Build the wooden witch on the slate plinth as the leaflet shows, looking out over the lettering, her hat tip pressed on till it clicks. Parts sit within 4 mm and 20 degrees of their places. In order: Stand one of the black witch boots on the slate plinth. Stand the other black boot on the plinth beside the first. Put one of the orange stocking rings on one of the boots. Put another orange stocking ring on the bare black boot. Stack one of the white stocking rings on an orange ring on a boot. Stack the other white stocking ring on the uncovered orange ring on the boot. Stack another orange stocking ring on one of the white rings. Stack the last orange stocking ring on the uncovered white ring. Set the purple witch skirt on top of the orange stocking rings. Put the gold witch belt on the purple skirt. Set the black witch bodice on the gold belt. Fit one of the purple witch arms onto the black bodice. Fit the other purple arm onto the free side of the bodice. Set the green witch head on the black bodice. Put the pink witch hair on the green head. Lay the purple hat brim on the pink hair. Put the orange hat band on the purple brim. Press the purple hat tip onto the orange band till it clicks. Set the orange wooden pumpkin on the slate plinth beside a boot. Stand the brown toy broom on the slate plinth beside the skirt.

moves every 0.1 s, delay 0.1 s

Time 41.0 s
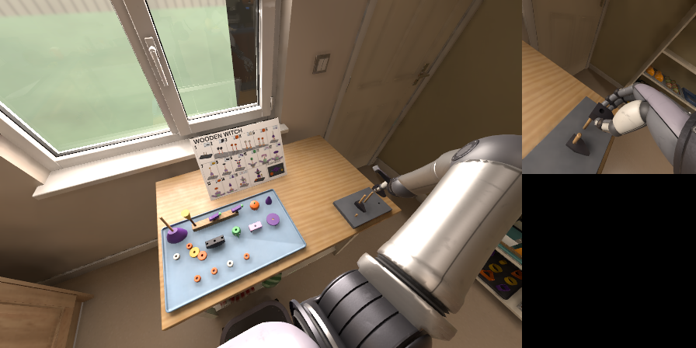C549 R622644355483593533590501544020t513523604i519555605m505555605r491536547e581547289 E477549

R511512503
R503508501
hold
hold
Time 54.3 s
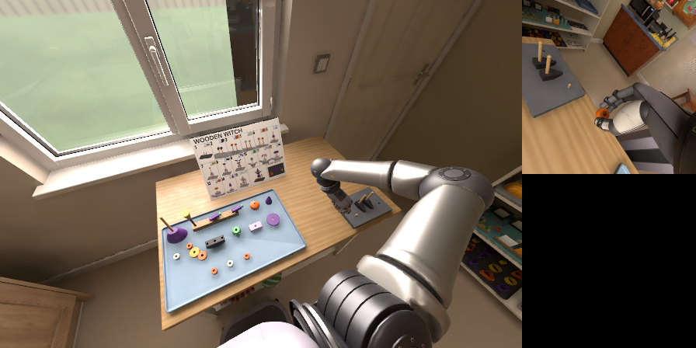C549 R577645337514598514570500429016t513524604i520551606m505554604r491534551e587567291 E477549

R566495528501491498500
R564496527501491498500t501508499i499495499m500498500
R558499524501492498500t501507498
R549502521501493499500t501506499m500499499r500500499
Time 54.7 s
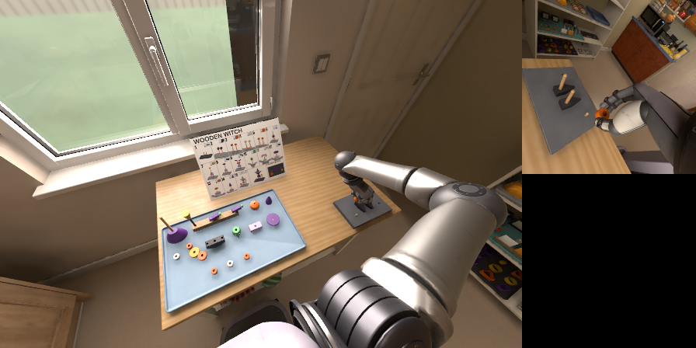C549 R599645346513598516577500436016t513524604i520552606m505554605r491535550e589570288 E477549

R533508515t501504499
R518512509t500503500i499496499m500500499r500500501
R507510504t500502500i500497499r500500502
Rm500501500r500499503
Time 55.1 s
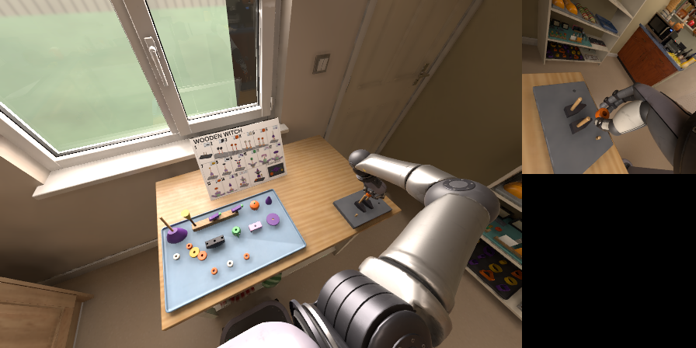C549 R610648350512598516580500440017t513523605i520551606m505554604r491535550e587569291 E477549

hold
Rt501502499m500501501r500500502
Rr500500502
hold
